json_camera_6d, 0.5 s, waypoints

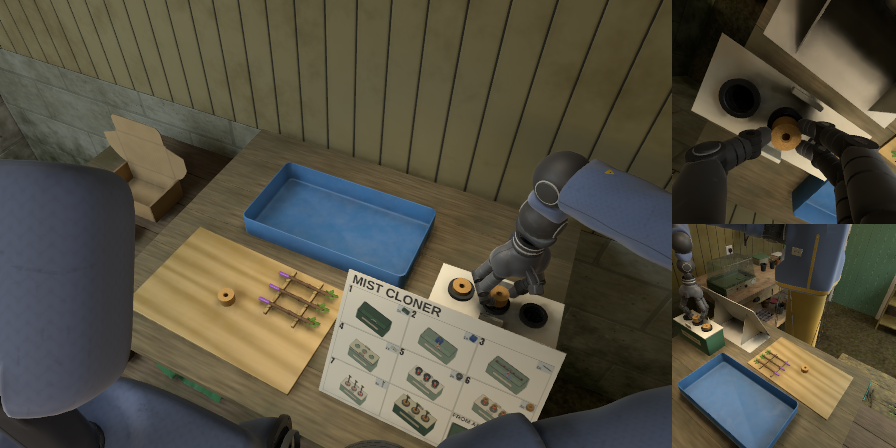R 352 144 1068, 0 59 80, -100 6 -5, 30, tips 0 -26 176, 15 26 178, -15 26 178. Base. Camera 1068, -1 -68 -74
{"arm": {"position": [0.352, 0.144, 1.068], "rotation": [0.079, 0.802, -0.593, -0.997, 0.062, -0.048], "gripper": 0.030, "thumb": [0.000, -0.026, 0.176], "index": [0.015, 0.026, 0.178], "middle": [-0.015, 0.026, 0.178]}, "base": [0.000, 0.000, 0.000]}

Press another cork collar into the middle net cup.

{"arm": {"position": [0.350, 0.153, 1.077], "rotation": [0.079, 0.802, -0.593, -0.997, 0.062, -0.048], "gripper": 0.032, "thumb": [0.000, -0.028, 0.176], "index": [0.015, 0.028, 0.178], "middle": [-0.015, 0.028, 0.178]}, "base": [0.000, 0.000, 0.000]}
